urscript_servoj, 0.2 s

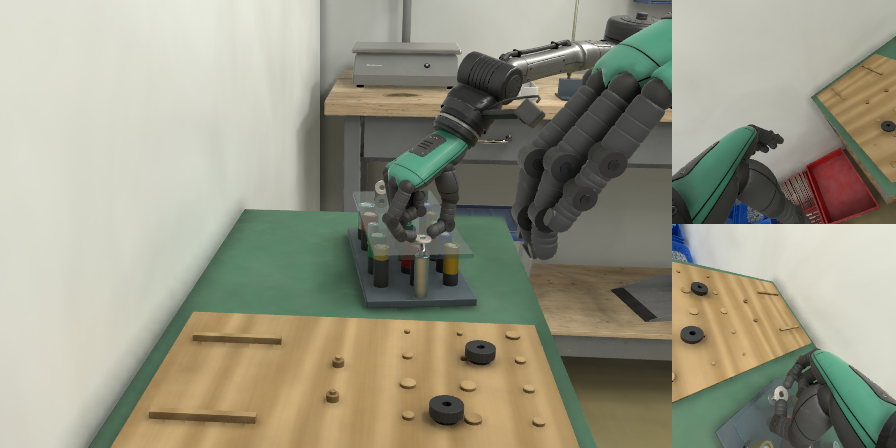R joints 136 74 -120 122 85 -52 22, 509 -221 903, 0 0 -100, 88 47 0, 8, tips 18 30 107, 18 62 108, 6 45 62, -10 42 56, -22 42 51. L joints 107 79 -51 122 88 -99 41, 440 295 1094, 0 1 -100, -100 1 0, 96, tips 15 12 123, 21 -106 124, 4 -106 125, -13 -107 122, -28 -104 102. Torso joints 161. Base. Camera 603 702 1227, 1 -95 -31, -100 -1 1
servoj([2.3751, 1.2952, -2.0957, 2.1312, 1.4786, -0.9054, 0.3818]) # right
rq_move(233) # right
set_thumb([0.018, 0.030, 0.107]) # right
set_index([0.018, 0.062, 0.108]) # right
set_middle([0.006, 0.045, 0.062]) # right
set_ring([-0.010, 0.042, 0.056]) # right
set_little([-0.022, 0.042, 0.051]) # right
servoj([1.8760, 1.3701, -0.8945, 2.1366, 1.5379, -1.7236, 0.7165]) # left
rq_move(0) # left
set_thumb([0.015, 0.012, 0.123]) # left
set_index([0.021, -0.106, 0.124]) # left
set_middle([0.004, -0.106, 0.125]) # left
set_ring([-0.013, -0.107, 0.122]) # left
set_little([-0.028, -0.104, 0.102]) # left
set_torso([0.161])
set_base([0.000, 0.000, 0.0000])

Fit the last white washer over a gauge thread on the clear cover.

servoj([2.3562, 1.2961, -2.1032, 2.1337, 1.4562, -0.8867, 0.3902]) # right
rq_move(255) # right
set_thumb([0.018, 0.036, 0.103]) # right
set_index([0.019, 0.054, 0.104]) # right
set_middle([0.006, 0.045, 0.063]) # right
set_ring([-0.011, 0.042, 0.056]) # right
set_base([0.000, 0.000, 0.0002])
